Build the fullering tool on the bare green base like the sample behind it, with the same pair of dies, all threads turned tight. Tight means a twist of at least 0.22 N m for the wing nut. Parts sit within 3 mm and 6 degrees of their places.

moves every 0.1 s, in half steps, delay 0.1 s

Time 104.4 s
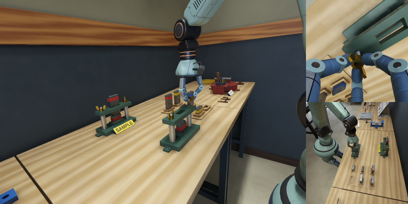C516 R534541399500600500403500526013t500485646i514508645m489506645e568437331

R500510500t501517491i481485487m513490492
R500510500
R500512500
R500512500
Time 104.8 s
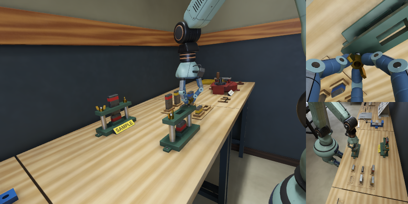C516 R534544399500600500403500526013t500485646i514508645m489506645e567437332

R502510498
R502506498
Rt501518490i479484485m515490490
Rt501520489i477483483m518488488
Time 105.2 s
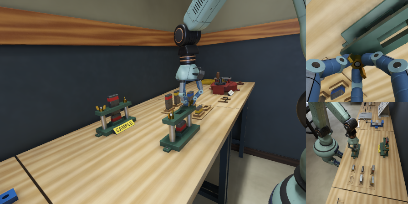C516 R534545399500600500403500526013t500485646i514508646m489507645e567438333

Rt501522487i474482480m520487485
R502500498500506500500t501522486i473481479m521486484
R502498498500536500500t501522487i474481479m521486485
R502498496500570500500t501521487m520486485
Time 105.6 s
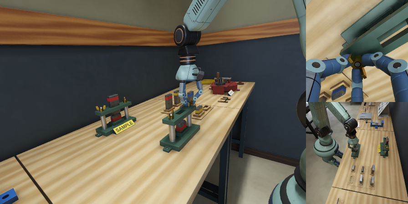C516 R534545399500600500405500531013t500486645i514508645m489507645e567438333

R502498496500596498500t501521487
R502498498500608498500t501521487i474480479
R502498498500614500500t501522487
R502498498500614500500t501517490i479485485m516489489
